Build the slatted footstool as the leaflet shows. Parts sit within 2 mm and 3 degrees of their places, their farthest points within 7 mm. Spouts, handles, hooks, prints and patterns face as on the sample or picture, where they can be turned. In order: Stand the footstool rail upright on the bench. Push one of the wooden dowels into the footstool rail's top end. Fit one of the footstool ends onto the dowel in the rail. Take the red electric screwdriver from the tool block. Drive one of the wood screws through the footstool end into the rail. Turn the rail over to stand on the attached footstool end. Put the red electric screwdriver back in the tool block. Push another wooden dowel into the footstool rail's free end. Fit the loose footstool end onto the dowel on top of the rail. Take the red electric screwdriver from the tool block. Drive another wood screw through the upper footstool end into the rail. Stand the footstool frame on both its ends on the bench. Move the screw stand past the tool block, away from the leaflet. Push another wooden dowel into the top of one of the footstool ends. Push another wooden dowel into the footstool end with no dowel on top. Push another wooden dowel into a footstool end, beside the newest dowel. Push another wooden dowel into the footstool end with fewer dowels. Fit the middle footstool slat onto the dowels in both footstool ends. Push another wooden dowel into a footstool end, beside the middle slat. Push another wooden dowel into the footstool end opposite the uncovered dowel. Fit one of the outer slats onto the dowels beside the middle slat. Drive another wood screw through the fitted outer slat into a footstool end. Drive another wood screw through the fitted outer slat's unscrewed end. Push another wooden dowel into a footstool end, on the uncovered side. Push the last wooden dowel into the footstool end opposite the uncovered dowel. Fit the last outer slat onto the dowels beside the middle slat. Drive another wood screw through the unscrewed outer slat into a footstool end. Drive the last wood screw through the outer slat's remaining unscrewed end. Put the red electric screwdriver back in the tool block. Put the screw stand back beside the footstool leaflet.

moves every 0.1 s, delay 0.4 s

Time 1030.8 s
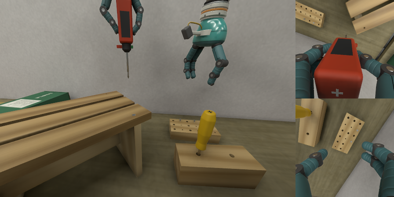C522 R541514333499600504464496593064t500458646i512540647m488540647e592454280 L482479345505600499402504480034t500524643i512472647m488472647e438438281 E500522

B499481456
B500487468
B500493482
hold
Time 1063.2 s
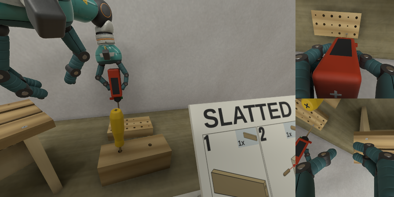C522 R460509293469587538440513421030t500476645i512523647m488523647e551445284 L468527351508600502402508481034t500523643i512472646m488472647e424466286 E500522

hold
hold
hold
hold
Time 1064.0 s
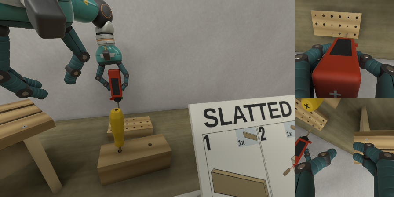C522 R460509293469587538440513421030t500476645i512523647m488523647e551445284 L468527351507600502402508481034t500523642i512472646m488472647e424466287 E500522

hold
hold
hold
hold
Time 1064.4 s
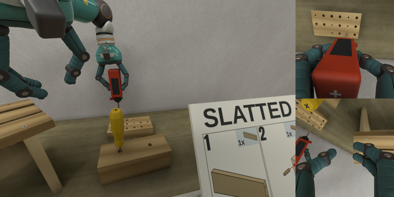C522 R460509293469587538440513421030t500476645i512523647m488523647e551445284 L468527351507600502402508481034t500523642i512472647m488472647e424466287 E500522

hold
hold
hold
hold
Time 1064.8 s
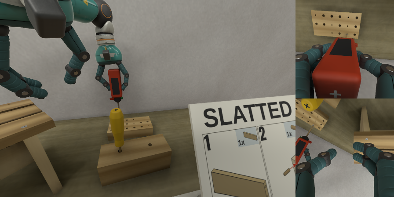C522 R460509293469587538440513421030t500476645i512523647m488523647e551445284 L468527351507600502402508481034t500523642i512472647m488472647e424466287 E500522

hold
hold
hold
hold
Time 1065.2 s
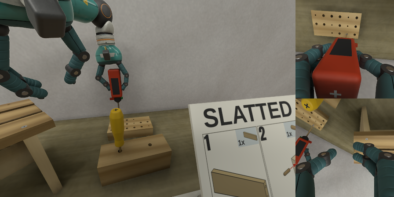C522 R460509293469587538440513421030t500476645i512523647m488523647e551445284 L468527351507600502402508481034t500523642i512472647m488472647e424466287 E500522

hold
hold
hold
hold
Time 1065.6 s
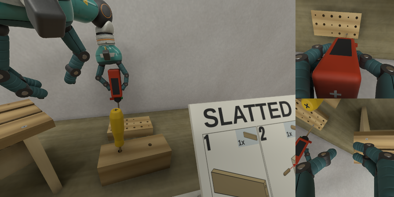C522 R460509293469587538440513421030t500476645i512523647m488523647e551445284 L468527351507600502402508481034t500523642i512472647m488472647e424466287 E500522

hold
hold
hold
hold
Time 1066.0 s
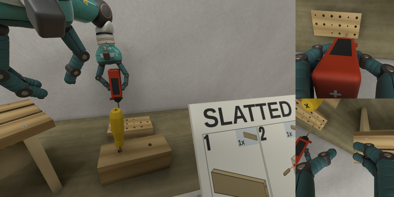C522 R460509293469587538440513421030t500476645i512523647m488523647e551445284 L468527351507600502402508481034t500523643i512472647m488472647e424466287 E500522

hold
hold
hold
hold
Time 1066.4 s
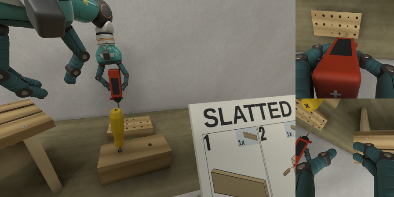C522 R460509293469587538440513421030t500476645i512523647m488523647e551445284 L468527351507600502402508481034t500523643i512472647m488472647e424466287 E500522

L500499499
L500493499
L500483500
L500474500
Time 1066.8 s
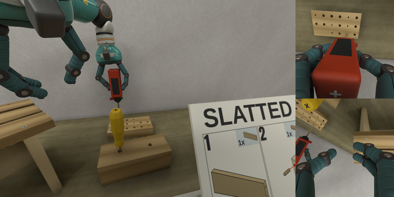C522 R460509293469587538440513421030t500476645i512523647m488523647e551445284 L468527351507600502402508481034t500523642i512472647m488472647e424466287 E500522

L497466498
L493460496
L486456493
R499501500 L479456489499500500500
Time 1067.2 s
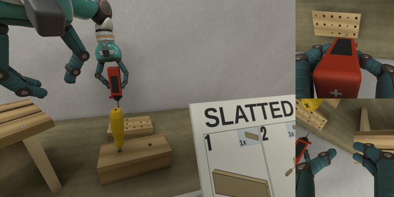C522 R460509293469587538440513421030t500476645i512523647m488523647e551445284 L468524350507600502402507481034t500523643i512472647m488472647e424464286 E500522

R494503501 L474456486
R488506502 L473457485
R481508502500500501500 L472458485
R476510503 L471459484
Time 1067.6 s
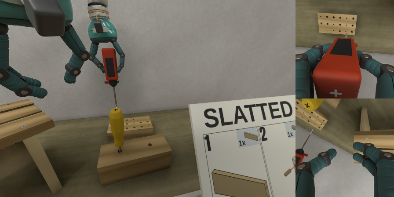C522 R460509293469587538440513421030t500476645i512523647m488523647e551445284 L464507349507600502402508481034t500523643i512472647m488472647e421456285 E500522

R475510504501500501500 L467466481
R475510504501500501500 L461475478
R475511504 L457486476
R477513503500500501500 L455494475
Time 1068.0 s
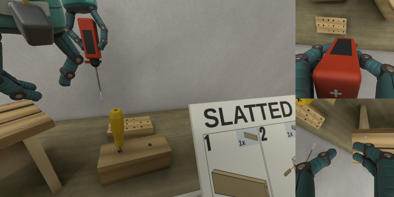C522 R455511294468587538440512421030t500476645i512523647m488523647e547447284 L453488342507600501402508481034t500523643i512472647m488472647e412447279 E500522

R485514502 L454498475
R493513501 L454499475
R498508501 L454500474
L456499475
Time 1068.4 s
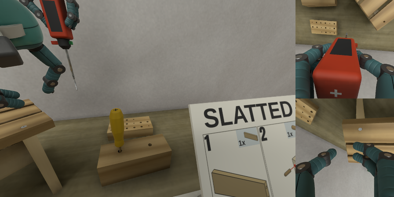C522 R444515296467586539440512421030t500476645i512523647m488523647e536451283 L436477333507600502402507480034t500523643i512472647m488472647e398442270 E500522

L463499479499499500500
L473499485
L486500492499500501500
hold
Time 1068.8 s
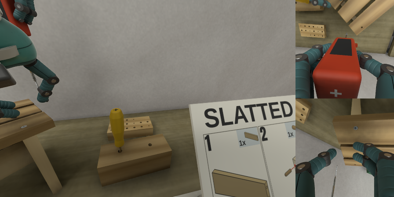C522 R439520296467586539440512421030t500476645i512523647m488523647e532455282 L416477322507600501402507481034t500523643i512472647m488472647e383443257 E500522

hold
hold
R502500496 L501502500
R503501494501501501500 L501505499
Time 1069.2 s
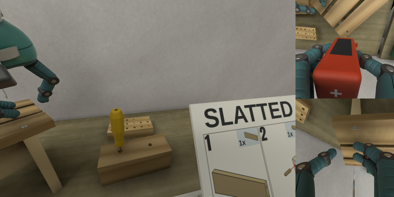C522 R439520296467586539440512421030t500476645i512523647m488523647e532455282 L404477315507600501402507480034t500523643i512472647m488472647e377443249 E500522

R503505494 L501505499
R502510496 L501504499
R501511498
R500510499
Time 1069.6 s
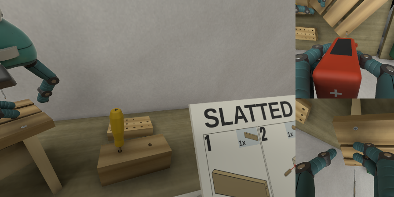C522 R440520296467586539439512421030t500476645i512523647m488523647e533455282 L404477315507600500402507480034t500523643i512472647m488472647e377443249 E500522

hold
R502506501500500499500
R502505501i500502501
Ri500503502 L500499501501501500500
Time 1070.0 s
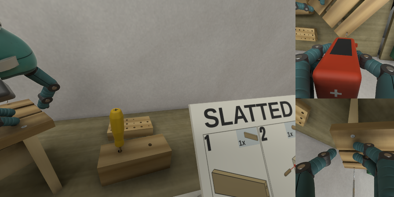C522 R440523294466585540439512422030t500476645i512523646m488523647e533457282 L405480314507600500402506480034t500523643i512472647m488472647e376444248 E500522

hold
Ri500503502
Ri500504502
L500499499
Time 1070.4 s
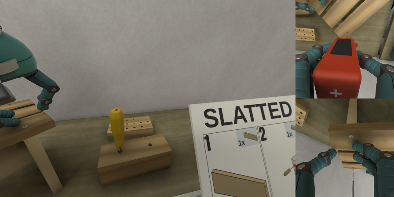C522 R440524294466585539439511422029t500476645i512521645m488523647e533457283 L405480314507600500402506480034t500523643i512472647m488472647e376444248 E500522

L501500499
Ri500505503 L501502499
L500502500
L500503500
L500503500
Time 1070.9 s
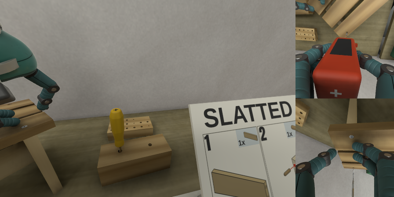C522 R440523294466585539439511422029t500476645i512522646m488523647e533457283 L405480314506600501402507481034t500523643i512472647m488472647e376444248 E500522

Ri500506502
hold
hold
L499503501
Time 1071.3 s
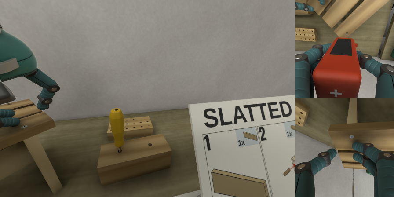C522 R440523294466585539439511422029t500476645i512522646m488523647e533457283 L405481314507600501402507481034t500523643i512472647m488472647e376444247 E500522

Ri500506503 L499507501
Ri500506503 L499507501499499499500
Ri500507503 L500505501
L500504500500500500500
L500503500
